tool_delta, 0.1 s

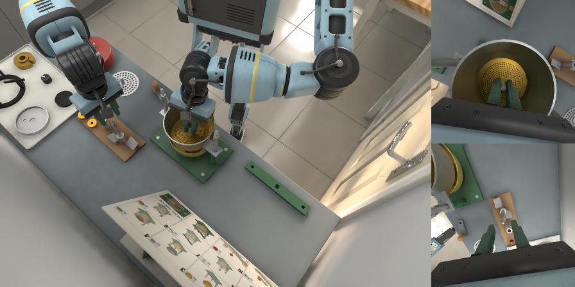R -266 710 417, 0 100 0, -70 0 -71, 35. L -51 769 412, -11 97 -24, -91 0 42, 11. Base. Camera 884, 3 90 43, 100 -3 0

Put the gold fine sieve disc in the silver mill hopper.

R500500500 L500500500500500500515
